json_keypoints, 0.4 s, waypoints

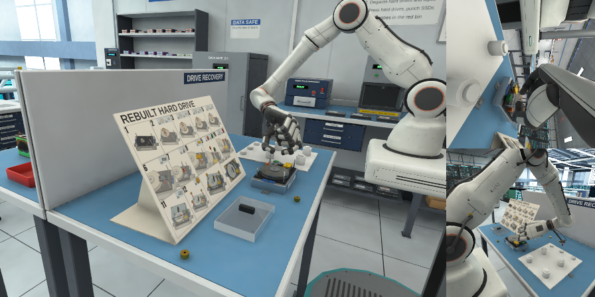R 467 177 69, -3 77 -64, -100 4 9, 9, tips 24 45 155, 25 89 157, 8 62 105, -14 57 94, -30 55 84. Base. Camera 218 1053 369, 45 -84 -31, -88 -48 4
{"arm": {"points": [470.5, 84.8, 145.8, 481.8, 176.6, 68.0, 453.1, 177.8, 70.6], "thumb": [24.2, 45.1, 155.1], "index": [25.0, 88.8, 156.6], "middle": [8.5, 61.6, 105.1], "ring": [-13.8, 57.1, 93.8], "little": [-29.9, 55.2, 84.2]}, "base": [0.0, 0.0, 0.000]}

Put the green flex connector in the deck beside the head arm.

{"arm": {"points": [463.6, 81.9, 138.6, 481.1, 175.3, 63.9, 452.7, 178.1, 66.3], "thumb": [24.3, 45.2, 155.1], "index": [24.9, 88.5, 156.9], "middle": [8.8, 61.3, 105.2], "ring": [-14.0, 57.1, 93.2], "little": [-29.5, 55.2, 83.4]}}
